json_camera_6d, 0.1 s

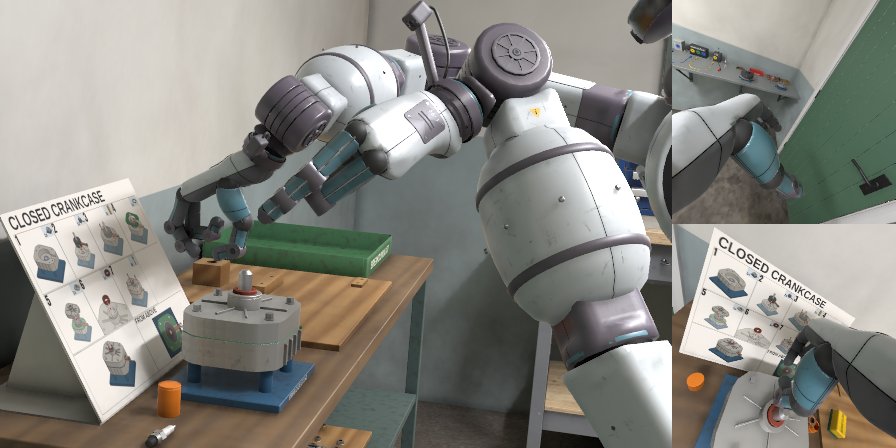R -188 51 1565, -6 98 17, -90 -13 41, 9, tips 24 37 133, 26 80 135, 9 54 93. L -44 -27 1009, -82 52 23, 15 -20 97, 68, tips 21 2 153, 21 -118 155, 9 -54 93. Base. Camera 1380, 7 -98 -17
{"right": {"position": [-0.188, 0.051, 1.565], "rotation": [-0.424, 0.130, -0.896, -0.903, -0.132, 0.409], "gripper": 0.009, "thumb": [0.024, 0.037, 0.133], "index": [0.026, 0.080, 0.135], "middle": [0.009, 0.054, 0.093]}, "left": {"position": [-0.044, -0.027, 1.009], "rotation": [-0.552, -0.829, -0.087, 0.146, -0.199, 0.969], "gripper": 0.068, "thumb": [0.021, 0.002, 0.153], "index": [0.021, -0.118, 0.155], "middle": [0.009, -0.054, 0.093]}, "base": [0.000, 0.000, 0.000]}

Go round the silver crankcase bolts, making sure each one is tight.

{"right": {"position": [-0.187, 0.050, 1.573], "rotation": [-0.265, 0.143, -0.954, -0.962, -0.110, 0.250], "gripper": 0.010, "thumb": [0.024, 0.037, 0.133], "index": [0.027, 0.080, 0.135], "middle": [0.008, 0.054, 0.093]}, "left": {"position": [-0.044, -0.027, 1.009], "rotation": [-0.552, -0.829, -0.087, 0.145, -0.198, 0.970], "gripper": 0.068, "thumb": [0.021, 0.002, 0.153], "index": [0.021, -0.118, 0.154], "middle": [0.009, -0.054, 0.093]}, "base": [0.000, 0.000, 0.000]}
